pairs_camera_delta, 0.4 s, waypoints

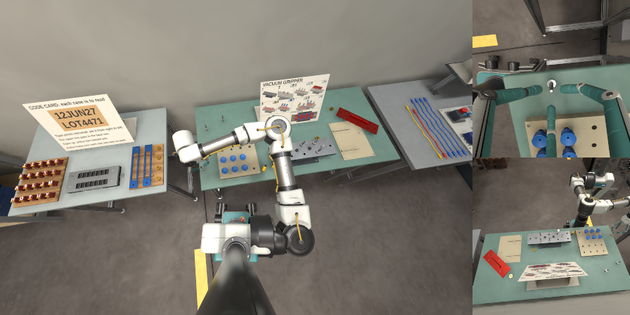R -208 44 903, 0 36 93, 45 -83 32, 35, tips 0 -24 199, 21 12 199, -20 12 200. Base. Camera 958, 0 -36 -93

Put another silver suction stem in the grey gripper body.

position x=-1 y=+26 z=+67 rotation rx=+0.0 ry=-0.3 rz=+0.2 grip=-1 thumb thumb_x=+0 thumb_y=+0 thumb_z=+0 index index_x=+0 index_y=+0 index_z=+0 middle middle_x=+0 middle_y=+0 middle_z=+0 | base forward=+0 left=+0 turn_left=+0.0
